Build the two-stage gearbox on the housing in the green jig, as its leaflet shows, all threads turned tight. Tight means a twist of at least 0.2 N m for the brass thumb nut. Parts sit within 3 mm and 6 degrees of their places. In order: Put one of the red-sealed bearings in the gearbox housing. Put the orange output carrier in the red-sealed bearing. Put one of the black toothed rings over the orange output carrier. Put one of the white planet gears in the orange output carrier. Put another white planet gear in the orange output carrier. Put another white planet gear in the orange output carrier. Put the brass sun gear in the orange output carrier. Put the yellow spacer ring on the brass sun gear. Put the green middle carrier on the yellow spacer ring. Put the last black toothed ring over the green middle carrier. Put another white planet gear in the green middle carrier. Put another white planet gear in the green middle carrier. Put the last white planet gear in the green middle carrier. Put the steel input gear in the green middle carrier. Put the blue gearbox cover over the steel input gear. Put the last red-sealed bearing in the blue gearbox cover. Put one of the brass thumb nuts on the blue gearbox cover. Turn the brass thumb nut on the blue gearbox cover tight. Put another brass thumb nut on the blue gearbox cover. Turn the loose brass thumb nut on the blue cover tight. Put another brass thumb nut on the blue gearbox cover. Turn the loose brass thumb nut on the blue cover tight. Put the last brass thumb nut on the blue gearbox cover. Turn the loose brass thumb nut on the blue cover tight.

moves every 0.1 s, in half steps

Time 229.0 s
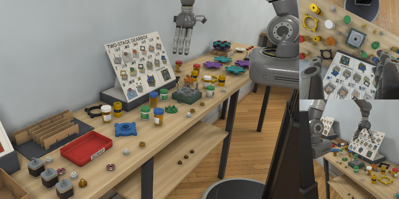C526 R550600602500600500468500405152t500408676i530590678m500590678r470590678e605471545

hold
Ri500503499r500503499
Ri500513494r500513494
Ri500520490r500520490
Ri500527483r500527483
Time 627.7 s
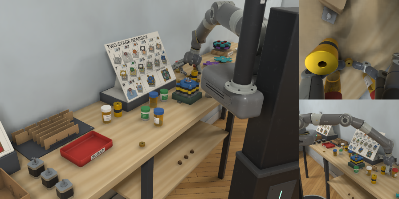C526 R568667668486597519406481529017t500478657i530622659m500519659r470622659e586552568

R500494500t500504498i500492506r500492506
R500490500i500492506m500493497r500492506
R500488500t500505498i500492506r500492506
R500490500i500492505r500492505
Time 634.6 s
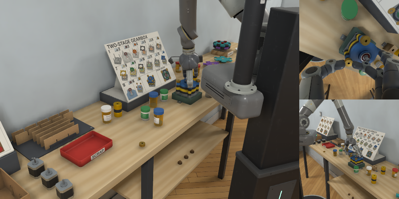C526 R558642575516598513521484596017t500478658i530594677m500518660r470599675e540492511

R500500502500598500500
R500500502500598500500
R502502502500598500500
R502502502500596500500
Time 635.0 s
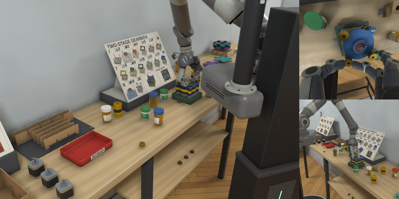C526 R558642574520598500576484563017t500478658i530594677m500518660r470599675e527503508

R502500502500596500500
R502502502500598500500
R502502502500598500500
R502500500500598500500e485540517
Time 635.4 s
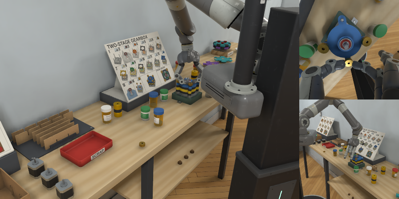C526 R558642574514598485597484483017t500478658i530594677m500518660r470599675e522513512

R502500500500596500500
R502502500500594500500
R502500500500578500500
R502500500500558500500
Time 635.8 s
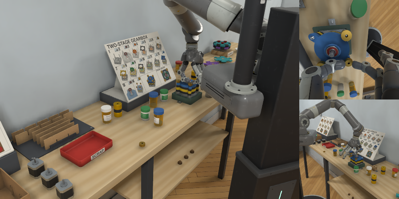C526 R558642574501598479564483425017t500478658i530594677m500518660r470599675e520519515

R502500500500530500500
R502500500500508500500
hold
hold
R502500500500498500500t500503499m500495498
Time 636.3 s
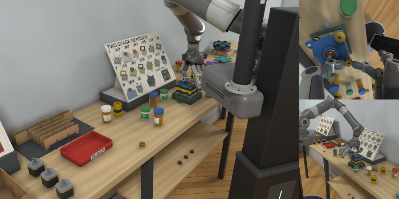C526 R558642574498598479553484417017t500478658i530594677m500518660r470599675e520520515

R502500500500494500500t500501500m500499500
R500500500500486500500t500498500m500502500
R500502500500472500500t500497500m500503500
R500500500504442499500t500497500m500503500
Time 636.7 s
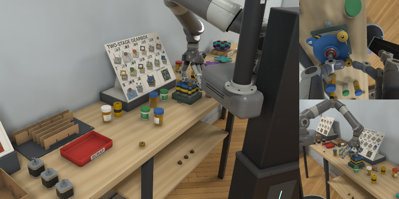C526 R558642574501598479562484424020t500476658i530594677m500519660r470599675e521519515

R498500500508416499500
R498500498510404498500i500504498m500502500r500503498
R499500496510402500500i500516491r500514491
R500498498511402502500t500501500i500517491r500519487
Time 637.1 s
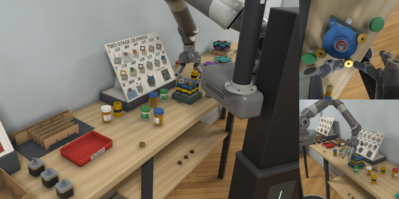C526 R558642574512599491597487481024t500475658i530600674m500522660r470603672e522511510

R500498500509402502500i500516490r500516489e530448484
R500498500507404505500i500513490r500511492
R502500498505404505500i500511492r500506495
R502500500505404503500
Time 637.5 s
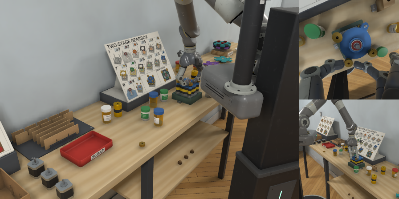C526 R558642575510599505584489553023t500475658i530619661m500522660r470621660e532498510

R500498500502406502500
R500498500500422500500r500501499
R500500502500444500500i500501499
R500500502500470500500
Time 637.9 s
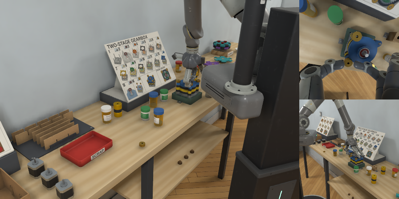C526 R558642575505599510539489591023t500475658i530621660m500522660r470622659e545490515

Ri500502498
hold
R502500500t500500499i500503497
hold
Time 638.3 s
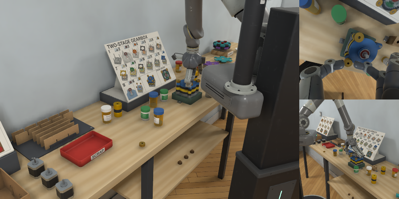C526 R558642575504599510536489593024t500475658i530620661m500522660r470622659e546490515

hold
Ri500505496m500495500r500503498
hold
Rm500495500
Rm500495500
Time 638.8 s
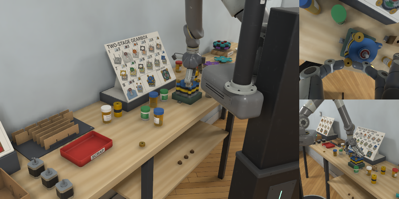C526 R558642575504599510536489593019t500475658i530624657m500518660r470625657e546490515

Rm500495500
Rt500501500m500498499
Rt500504499i500497503m500496497r500497502
Ri500494505r500494505
R500500498500502500500t500505499i500493506m500495498r500493505
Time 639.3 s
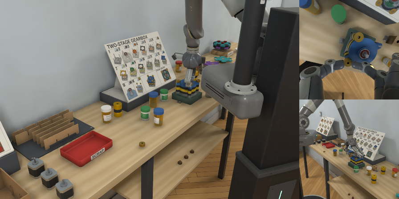C526 R558642575504599510536489593017t500476658i530622659m500516660r470622660e546490515

R500500500500508500500t500504499i500494505r500492506
R500500500500524500500i500494505r500492506
R500502500500546500500r500494505e461520485
R500502500500570502500i500498501m500494497r500493505
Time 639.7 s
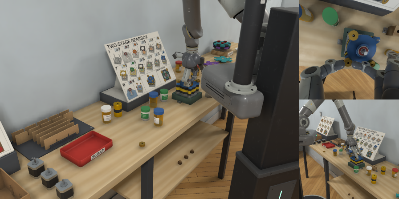C526 R558642575507599509559489580017t500476658i530615666m500517660r470612667e542492513

R500502500500592500500
R500502500500606500500t500504498i500499500m500493497r500496503e425558471
R500502500500610500500i500501499r500495503
R500502500500610500500t500505498i500502499m500492497
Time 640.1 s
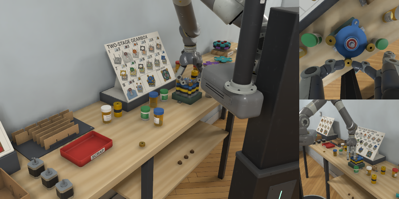C526 R559642574510599501599490512017t500476658i530608670m500517660r470606671e527502508

R500502500500608500500i500502499m500491496r500496502
R500502500500608500500i500501499r500495502
R500502500500610500500r500495503
R500502500500598500500i500499500r500494503
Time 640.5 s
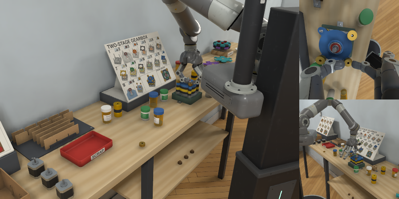C526 R558642574509599494581489443017t500476658i530606671m500516660r470601674e519514506

R500502500500578500500e480540500
R500502500500550500500
R500502500500522500500i500505497r500497501
hold
